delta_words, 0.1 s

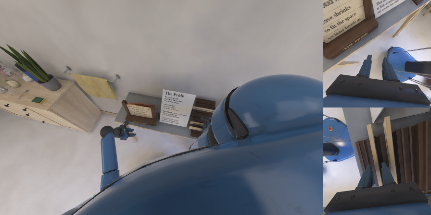R 366 887 340, -19 98 5, 23 0 97, 28. L -223 812 277, 46 85 27, 50 0 -86, 32. Base. Camera 963, 0 85 53, 100 0 0

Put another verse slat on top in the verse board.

R down 21 close 28 L right 0 B500500500
